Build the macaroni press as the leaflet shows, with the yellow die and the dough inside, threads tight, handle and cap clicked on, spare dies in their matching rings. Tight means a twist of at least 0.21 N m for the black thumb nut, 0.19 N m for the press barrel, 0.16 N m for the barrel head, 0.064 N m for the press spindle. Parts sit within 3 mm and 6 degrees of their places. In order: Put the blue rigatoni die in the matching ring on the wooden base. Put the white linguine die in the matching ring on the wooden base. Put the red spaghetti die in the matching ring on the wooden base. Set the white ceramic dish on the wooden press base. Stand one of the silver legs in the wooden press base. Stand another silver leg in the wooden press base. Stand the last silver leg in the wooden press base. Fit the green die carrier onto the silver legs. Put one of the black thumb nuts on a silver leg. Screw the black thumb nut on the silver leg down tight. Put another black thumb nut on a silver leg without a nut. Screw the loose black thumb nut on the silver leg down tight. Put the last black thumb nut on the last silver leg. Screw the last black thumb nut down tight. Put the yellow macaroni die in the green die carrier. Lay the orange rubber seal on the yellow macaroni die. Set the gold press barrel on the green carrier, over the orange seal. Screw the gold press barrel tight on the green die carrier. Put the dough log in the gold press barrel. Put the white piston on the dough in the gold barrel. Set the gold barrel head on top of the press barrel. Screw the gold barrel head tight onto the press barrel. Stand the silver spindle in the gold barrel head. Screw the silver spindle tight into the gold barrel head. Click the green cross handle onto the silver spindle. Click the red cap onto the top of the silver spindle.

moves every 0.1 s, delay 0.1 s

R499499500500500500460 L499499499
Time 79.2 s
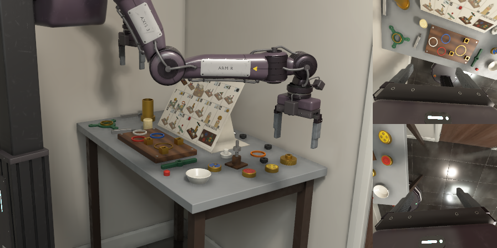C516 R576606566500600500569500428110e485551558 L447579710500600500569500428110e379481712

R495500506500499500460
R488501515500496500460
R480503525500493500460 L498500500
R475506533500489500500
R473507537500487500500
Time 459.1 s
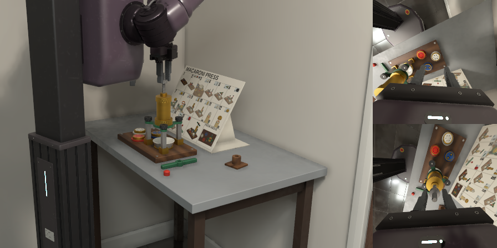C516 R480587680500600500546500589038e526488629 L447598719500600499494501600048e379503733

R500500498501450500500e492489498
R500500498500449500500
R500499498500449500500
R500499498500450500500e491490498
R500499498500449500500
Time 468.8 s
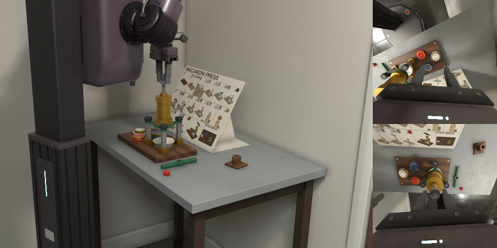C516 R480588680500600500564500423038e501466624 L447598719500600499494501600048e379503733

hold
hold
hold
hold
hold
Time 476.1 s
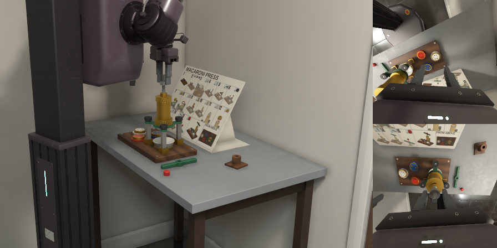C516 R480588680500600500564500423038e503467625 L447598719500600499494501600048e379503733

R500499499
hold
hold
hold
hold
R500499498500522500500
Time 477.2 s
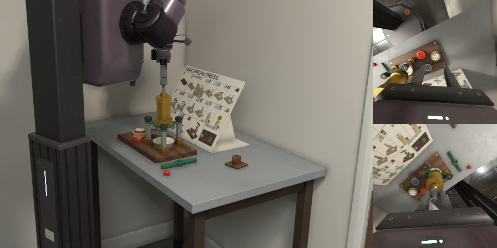C516 R480589680500600500488500401026e510471626 L447598719500600499494501600048e379503733

R500500499500552500500
R500500499500551500500
R500499499500551500500e511510503
R500499499500552500500
R500499499500552500500
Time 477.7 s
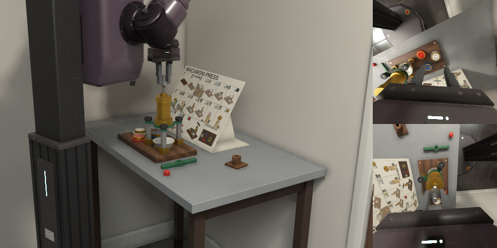C516 R480589679500600500411500455026e517477627 L447598719500600499494501600048e379503733

R500499499500551500500e510511503
R501499499500551500500
R501499499500552500500
R501499499500552500500e508511503
R501499499500551500500
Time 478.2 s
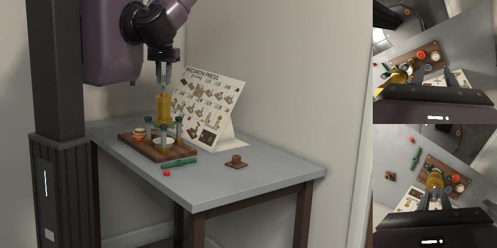C516 R479589679500600500413500549026e523484628 L447598719500600499494501600048e379503733

R501499499500552500500
R501499499500552500500e507511503
R501499499500551500500
R501499499500551500500
R501499499500552500500e506510502
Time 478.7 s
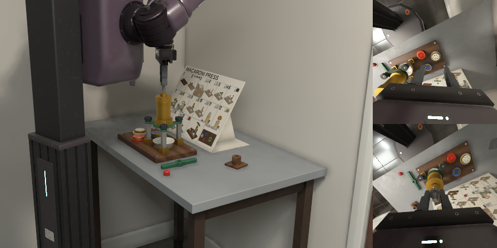C516 R479589680500600500491500600026e527489630 L447598719500600499494501600048e379503733

R501499499500552500500
R501499499500552500500
R501499499500552500500e505510502
R501499499500552500500e499499500
R500500499500549500500e498497500
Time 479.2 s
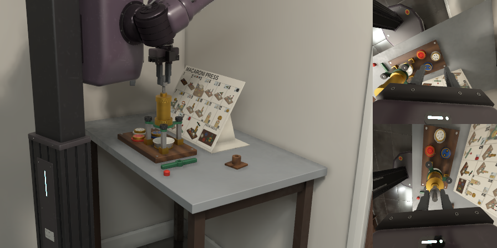C516 R480589679500600500578501563028e530495631 L447598719500600499494501600048e379503733

R500500499500531500500
R500500499500511500500
hold
hold
R501500499501512500500
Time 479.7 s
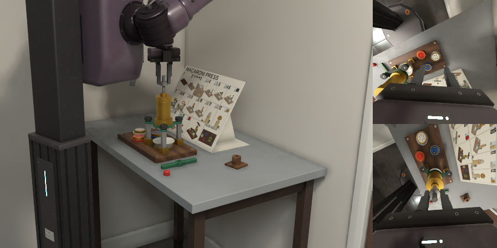C516 R480589680500600500595500530027e530495631 L447598719500600499494501600048e379503733

R501500499500522500500
R501500499500516500500
hold
hold
R501500498500502500511
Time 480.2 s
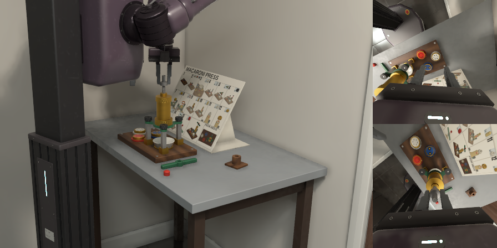C516 R480589680499600500599501510026e531496631 L447598719500600499494501600048e379503733

hold
hold
hold
hold
hold
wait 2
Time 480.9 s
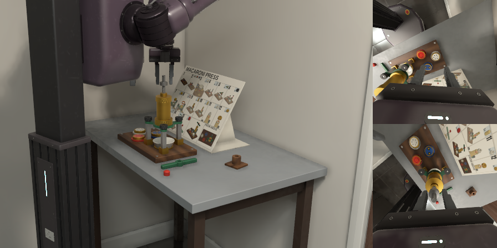C516 R480589680499600500600501509037e531496631 L447598719500600499494501600048e379503733

hold
hold
R499499499
hold
R499499498
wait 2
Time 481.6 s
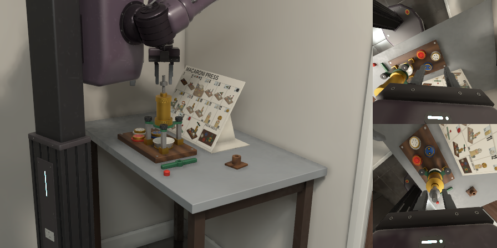C516 R479589680499600500600501509037e531496631 L447598719500600499494501600048e379503733

R500487499500499500509
R501475497500497500500e494478489
R504473490501491500500e494471480
R507479482500485500500e501480477
R509497476500481500500e508495480
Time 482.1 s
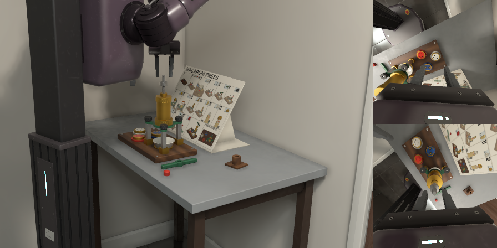C516 R480581678500600500599500516037e529489626 L447598719500600499494501600048e379503733

R511516474500478500500e512505485
R511525475500475500500e512509489
R509527478500474500500
R508528480500474500500e512516496
R507527482500473500500
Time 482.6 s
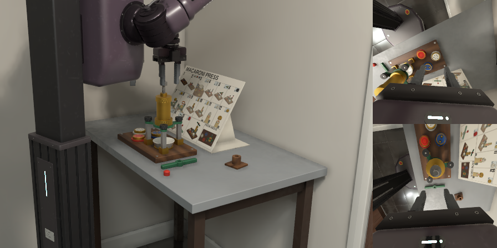C516 R486588666500600500583500556046e535490618 L447598719500600499494501600048e379503733

R506527483500472500500
R506528484500472500500
R506528484500472500500
R506528485501472500500
R506528486501472499500e503511503
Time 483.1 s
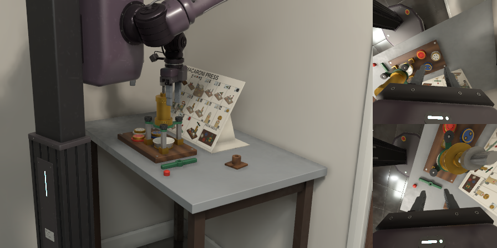C516 R489604657499600499544501590046e540498617 L447598719500600499494501600048e379503733

R505529486500473499500
R504530487500473500500e508523502
R505531488500473500500e514535497
R505532488500474500500e514540494
R505534488501474500500e512541490
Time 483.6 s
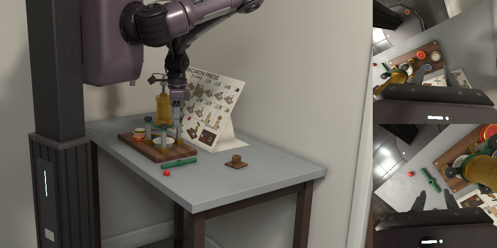C516 R492621651500600499493501600046e544509618 L447598719500600499494501600048e379503733

R504537489501476500500e508539492
R503537491500478500500e505536494
R502532494500483500500e503531494
R501526496501489500500e500528493
R500518499501495500500e500520495
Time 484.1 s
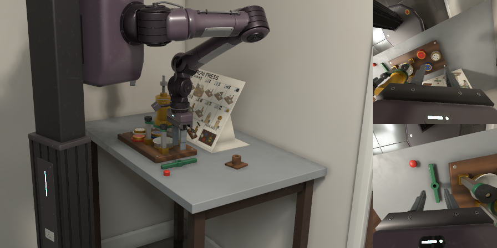C516 R494640646500600499453501588046e548530614 L447598719500600499494501600048e379503733

R499510499e500515495
R499503500
hold
hold
hold
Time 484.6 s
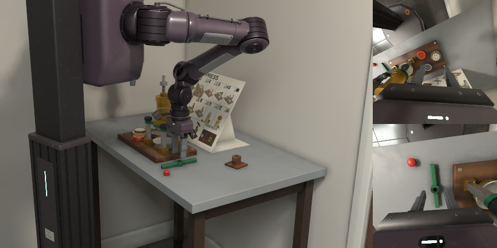C516 R494646646500600500449500586046e548536612 L447598719500600499494501600048e379503733

hold
hold
hold
hold
R500500500
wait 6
R500508499500499499500
R500516499
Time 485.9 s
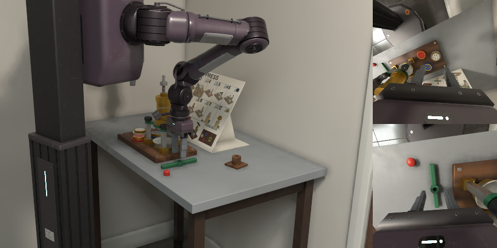C516 R495646646500600500449500586046e548536612 L447598719500600499494501600048e379503733

R500517499
R500515500e499514497
R500511499e499514494
R500507498e500510494
R500503499e500505497
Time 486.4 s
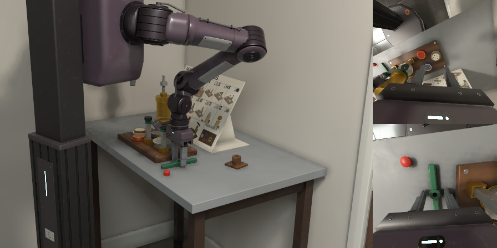C516 R495654646500600500448501586046e547543612 L447598719500600499494501600048e379503733

hold
hold
R500499499500500500460
R500499499500500500460
R499500499500500500460
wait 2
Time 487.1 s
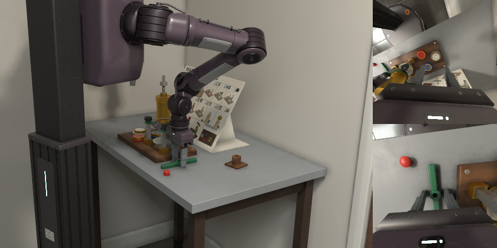C516 R495655646500600500448500586041e547544612 L447598719500600499494501600048e379503733

R500499500500500500467
hold
hold
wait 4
R504489501501501500500
R509478505501503500500
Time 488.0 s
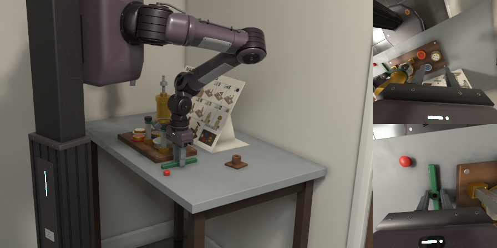C516 R495655646500600500448501586027e547544612 L447598719500600499494501600048e379503733

R520474513500506500500
R530474520499509500500
R534473524499512500500
R533473525500514500500
R531473524500515500500e502483498
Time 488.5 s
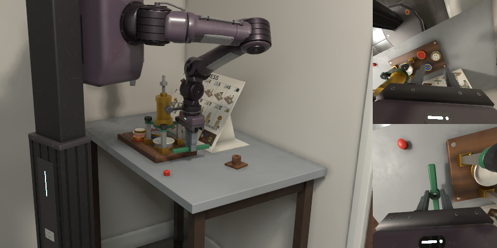C516 R507642655500600500460500592027e549535607 L447598719500600499494501600048e379503733

R529472523500516500500e500484502
R526470524500517499500e500486504
R524469524500517499500e499487506
R521468524500518500500e498486508
R518466523500518500500e496478512
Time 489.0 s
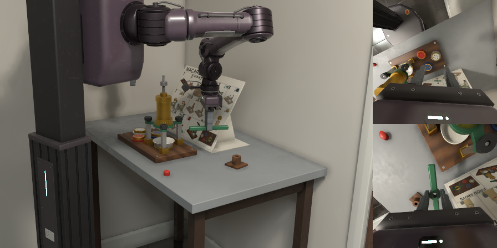C516 R523626668500600500490500600027e550527607 L447598719500600499494501600048e379503733

R512463522500518500500e493471516
R507461521500519499500e491468516
R499461519500519499500e489469516
R492459517501519500500e487467514
R484461512500519500500e487469511
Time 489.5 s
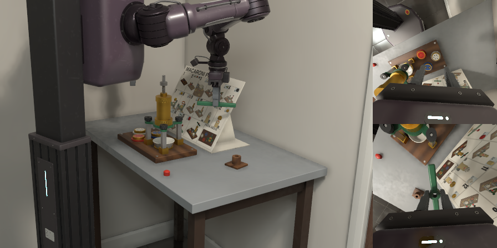C516 R528606681501600500526500597027e546512613 L447598719500600499494501600048e379503733

R477463508500518500500e485471511
R471465505500518500500e484470509
R467468502500518501500e483472508
R463471499500517501500e482473507
R461474496500517500500e485480506
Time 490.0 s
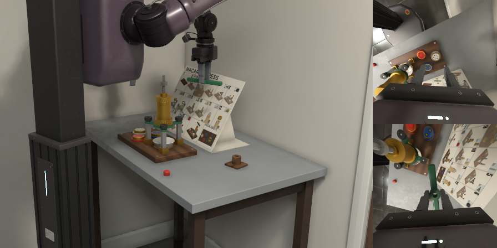C516 R515586685500600500558500582027e538495618 L447598719500600499494501600048e379503733

R459476495500516500500e485482506
R457479493500515501500e483482507
R455482491500514501500e485487508
R455485490500512500500
R463492490500509500500
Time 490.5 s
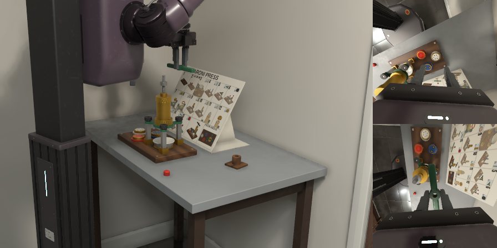C516 R492574683500600500579500561027e529484620 L447598719500600499494501600048e379503733

R473499493500505501500
R486504495500503501500
R496506497
R500504498
hold
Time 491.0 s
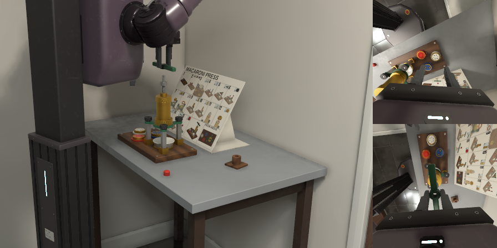C516 R480574680500600500585500553027e527485625 L447598719500600499494501600048e379503733

hold
hold
hold
hold
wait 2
R501499498
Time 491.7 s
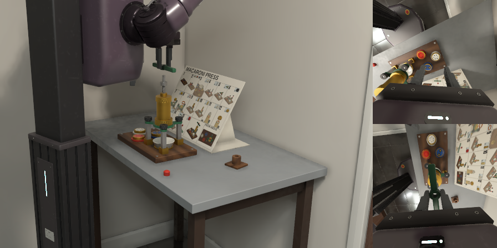C516 R480575680500600500585500553027e527485625 L447598719500600499494501600048e379503733

hold
hold
hold
R499506498
R499512498
R499512498
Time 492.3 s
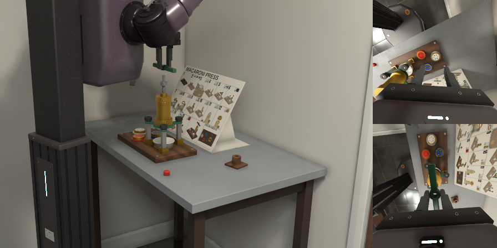C516 R480576680500600500585500553027e527485625 L447598719500600499494501600048e379503733

R500509498
R500506498
R500504498
hold
hold
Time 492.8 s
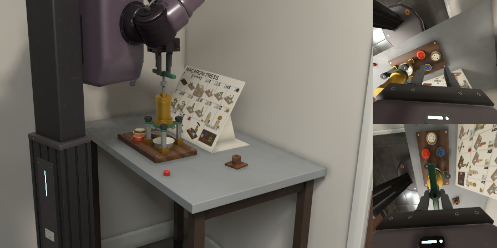C516 R479581680500600500585500553027e528488627 L447598719500600499494501600048e379503733

hold
R500506499
R500512499e498503506
R500512498
R500507498
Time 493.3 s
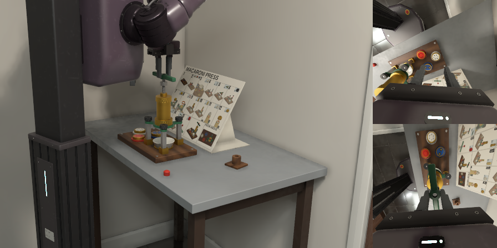C516 R480584680500600500585500553027e528489628 L447598719500600499494501600048e379503733

R500503498
hold
hold
R500500498500500499511
hold
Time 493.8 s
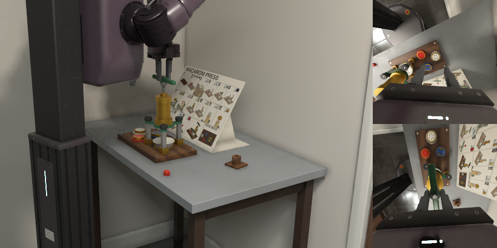C516 R479586680500600500585500553027e528490629 L447598719500600499494501600048e379503733

hold
R501500499500500500500
hold
hold
R500497498
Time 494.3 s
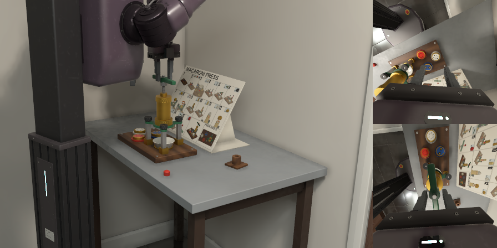C516 R480586680500600500585500553038e528490629 L447598719500600499494501600048e379503733

R500493498
R500490498
R500490499
R500493499
R500496499
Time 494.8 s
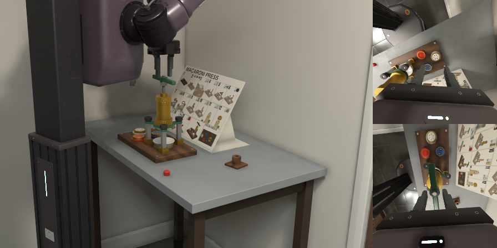C516 R480582680500600500585500553038e527488628 L447598719500600499494501600048e379503733

hold
hold
R500500498500500500477
hold
hold
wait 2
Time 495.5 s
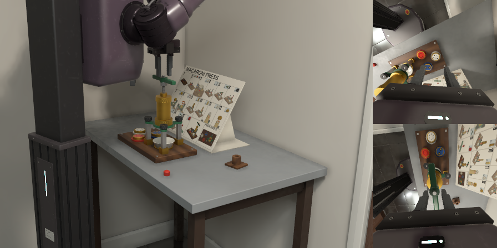C516 R480582680500600499585500553026e527488628 L447598719500600499494501600048e379503733

hold
R500501499
R500504499
R500506498
R500506498
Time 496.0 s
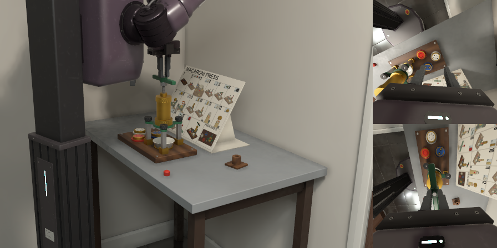C516 R480583680500600500585500553015e527488628 L447598719500600499494501600048e379503733

R500509498
R500512498
R500513498
hold
R500510498
R500506498
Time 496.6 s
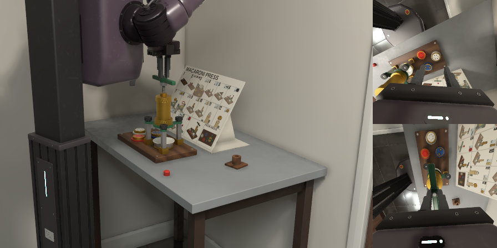C516 R480583680500600500585500553015e528489629 L447598719500600499494500600048e380503733

R500502497
R500497497
R500495498500500500523
hold
hold
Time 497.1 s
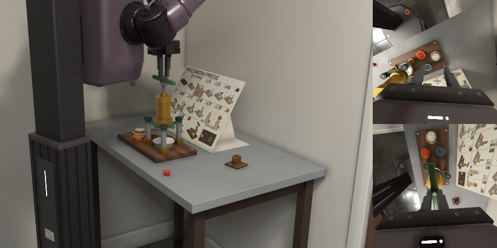C516 R480582680500600499585500553015e528489628 L447598719500600499494501600048e379503733

hold
hold
hold
R500502498
R500505498
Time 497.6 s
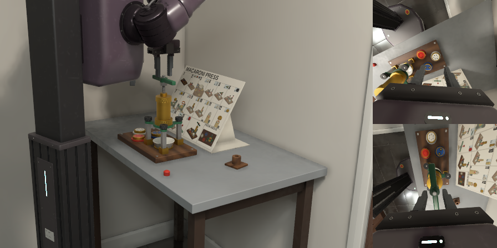C516 R480582680500600499585500553038e528488628 L447598719500600499494501600048e379503733

R500508498
R500509498
R500507498e498501503
hold
hold
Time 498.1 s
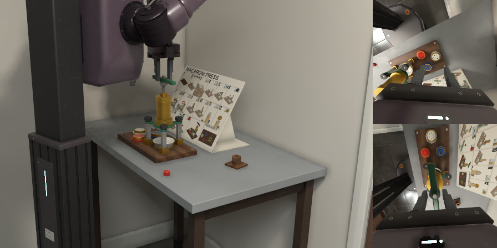C516 R480586680500600499585500553038e528490629 L447598719500600499494501600048e379503733

hold
R500499499500500500462
hold
hold
hold
hold
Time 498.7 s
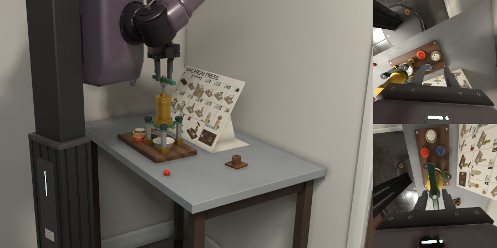C516 R480586680500600499585500553030e527489629 L447598719500600499494501600048e379503733

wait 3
R500498498
R500496499
hold
hold
R500498498
R500499499
R500500499
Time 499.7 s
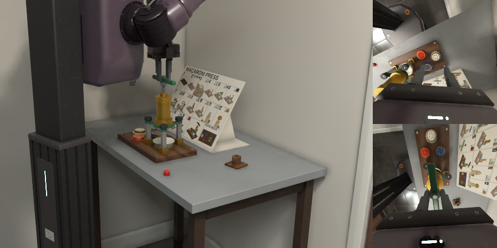C516 R480586680500600499585500553027e527489629 L447598719500600499494501600048e379503733

hold
hold
R500500498501500500511
hold
hold
hold
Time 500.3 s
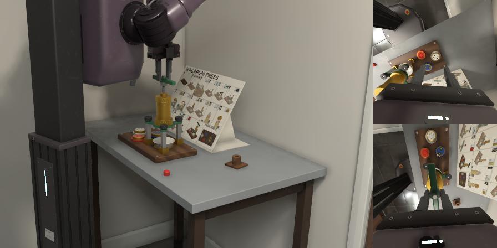C516 R479586680500600500585500553027e527489629 L447598719500600499494501600048e379503733

R500500499500500500500
hold
hold
hold
R500486498
R500471498
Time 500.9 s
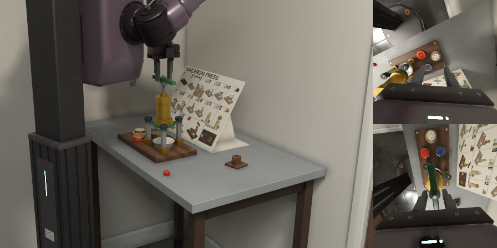C516 R479586680500600499585500553038e527490629 L447598719500600499494501600048e379503733

R501459498500500500503e494480485
R500451498e487469479
R500447498e483467477
R501449498e480469476
R509460498e485477477
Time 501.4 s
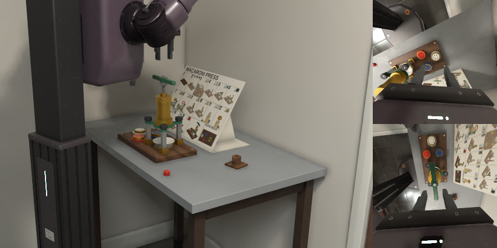C516 R480564679500600500585500553041e523477619 L447598719500600499494501600048e379503733

R520475496500501500500
R534493492500502500500
R545506488500503500500
R549516485500504500500
R547521484500504500500e518511482
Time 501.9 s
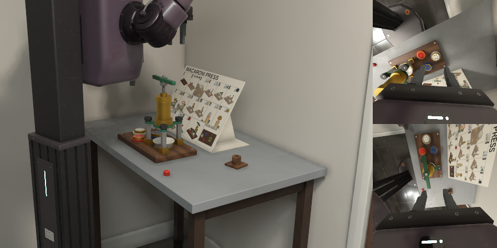C516 R493553677500600500586500551041e523472607 L447598719500600499494501600048e379503733

R542524483500505500500e516512483
R539527482500505499500e517515484
R536531480500505499500e518518485
R532534479500506499500
R527537477500506500500
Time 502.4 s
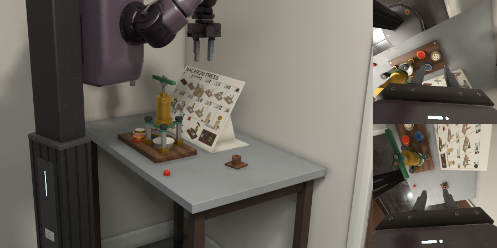C516 R517568668500600499590500543041e534480597 L447598719500600499494501600048e379503732

R521540475500506500500
R513542474500506499500
R506543473500506499500e517530487
R498543473501506500500e517535486
R491543474501507500500e513531489
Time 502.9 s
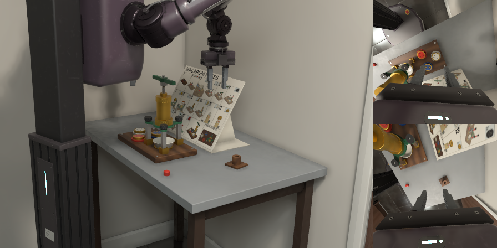C516 R527590655500600499595500532041e543494588 L447598719500600499494501600048e379503732

R485542474500506499500e512532493
R479540475500506500500e511535494
R474538476500506500500e510535495
R471536477500506500500e507535501
R468534478500505500500e505532506
